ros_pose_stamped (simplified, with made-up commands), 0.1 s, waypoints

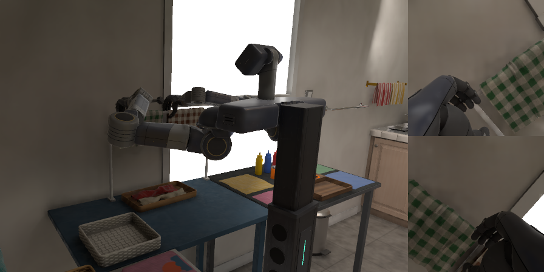R 644 -44 457, 57 -3 -82, 82 -4 57, 40, tips 15 19 124, 21 74 125, 4 74 125, -13 75 122, -28 77 109. L 658 179 455, 55 -13 -82, -80 19 -57, 40, tips 15 -19 124, 21 -74 125, 4 -75 125, -13 -75 121, -28 -77 110. Base. Camera -633 997 706, 68 -70 -22, -71 -70 4
right_pose: {position: {x: 0.6445, y: -0.0440, z: 0.4575}, orientation: {x: 0.693, y: 0.656, z: 0.206, w: 0.216}}
right_gripper: {position: 0.0397}
right_thumb: {thumb_x: 0.0147, thumb_y: 0.0194, thumb_z: 0.1241}
right_index: {index_x: 0.0210, index_y: 0.0740, index_z: 0.1255}
right_middle: {middle_x: 0.0039, middle_y: 0.0742, middle_z: 0.1252}
right_ring: {ring_x: -0.0125, ring_y: 0.0747, ring_z: 0.1218}
right_little: {little_x: -0.0276, little_y: 0.0766, little_z: 0.1094}
left_pose: {position: {x: 0.6579, y: 0.1793, z: 0.4547}, orientation: {x: -0.593, y: 0.749, z: -0.234, w: 0.183}}
left_gripper: {position: 0.0403}
left_thumb: {thumb_x: 0.0147, thumb_y: -0.0191, thumb_z: 0.1240}
left_index: {index_x: 0.0212, index_y: -0.0743, index_z: 0.1252}
left_middle: {middle_x: 0.0037, middle_y: -0.0746, middle_z: 0.1254}
left_ring: {ring_x: -0.0126, ring_y: -0.0747, ring_z: 0.1213}
left_little: {little_x: -0.0277, little_y: -0.0768, little_z: 0.1095}
base: {forward: 0.0000, left: 0.0000, turn_left: 0.000}

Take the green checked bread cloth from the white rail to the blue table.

right_pose: {position: {x: 0.6657, y: -0.0512, z: 0.4675}, orientation: {x: 0.677, y: 0.675, z: 0.206, w: 0.207}}
right_gripper: {position: 0.0398}
right_thumb: {thumb_x: 0.0148, thumb_y: 0.0189, thumb_z: 0.1241}
right_index: {index_x: 0.0210, index_y: 0.0748, index_z: 0.1255}
right_middle: {middle_x: 0.0039, middle_y: 0.0750, middle_z: 0.1252}
right_ring: {ring_x: -0.0125, ring_y: 0.0755, ring_z: 0.1218}
right_little: {little_x: -0.0275, little_y: 0.0762, little_z: 0.1094}
left_pose: {position: {x: 0.6861, y: 0.1651, z: 0.4647}, orientation: {x: -0.595, y: 0.747, z: -0.233, w: 0.186}}
left_gripper: {position: 0.0407}
left_thumb: {thumb_x: 0.0146, thumb_y: -0.0194, thumb_z: 0.1240}
left_index: {index_x: 0.0212, index_y: -0.0742, index_z: 0.1253}
left_middle: {middle_x: 0.0037, middle_y: -0.0745, middle_z: 0.1254}
left_ring: {ring_x: -0.0126, ring_y: -0.0745, ring_z: 0.1213}
left_little: {little_x: -0.0277, little_y: -0.0763, little_z: 0.1095}
base: {forward: -0.0006, left: 0.0000, turn_left: 0.000}
